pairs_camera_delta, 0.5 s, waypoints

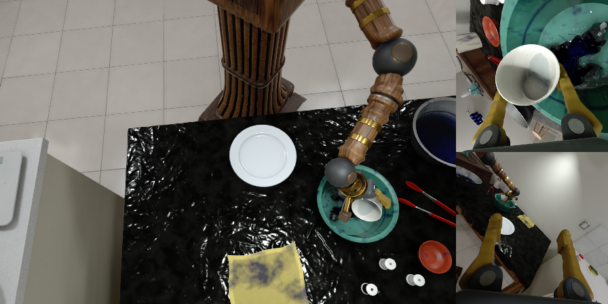R -203 -470 783, 56 78 -28, -78 37 -50, 100. L 407 144 838, 64 45 62, -73 11 67, 73. Camera 958, -5 -37 -93

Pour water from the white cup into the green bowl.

L: position x=+1 y=-4 z=-6 rotation rx=-18.6 ry=-12.7 rz=+6.3 grip=-1
